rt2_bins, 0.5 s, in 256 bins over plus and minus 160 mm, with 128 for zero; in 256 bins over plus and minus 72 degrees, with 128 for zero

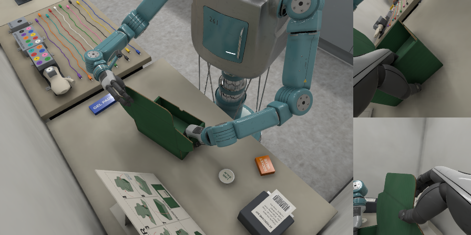R 575 -61 1040, -12 83 -54, 59 50 64, 43, tips 15 18 124, 21 76 126, 4 76 125. L 479 127 815, 7 -9 -99, -5 99 -10, 5, tips 16 -38 123, 21 -58 124, 5 -59 124. Base. Camera 864 461 1700, -40 -43 -81, -65 75 -8

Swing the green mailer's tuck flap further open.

0 120 131 130 129 85 128 139 128 128 128 128 128 128 128 128 128 128 128 128 128 128 128 255 128 128 128 128 128 128 128 128 128 128 128 128
